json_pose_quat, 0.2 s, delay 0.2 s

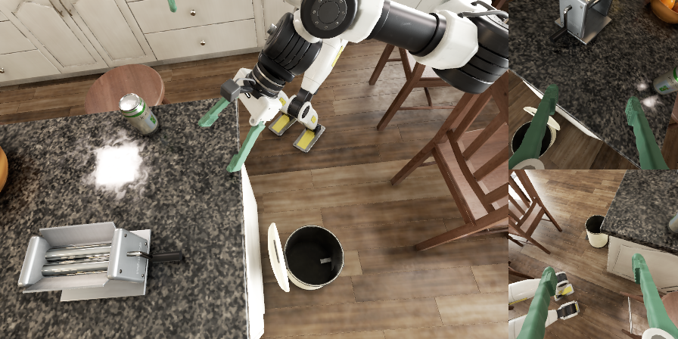R 407 -86 1087, 19 65 -73, 96 -26 1, 124. L 694 282 1051, 63 -29 -72, -30 -95 11, 113. Camera 846 586 1566, -26 -36 -90, -65 75 -11
{"right": {"position": [0.407, -0.086, 1.087], "rotation": [0.216, -0.738, -0.566, -0.295], "gripper": 0.124}, "left": {"position": [0.694, 0.282, 1.051], "rotation": [0.108, 0.919, -0.121, 0.358], "gripper": 0.113}}

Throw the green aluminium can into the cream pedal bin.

{"right": {"rotation": [0.217, -0.738, -0.566, -0.296]}, "left": {"position": [0.684, 0.178, 1.051], "rotation": [0.100, 0.913, -0.159, 0.363], "gripper": 0.117}}
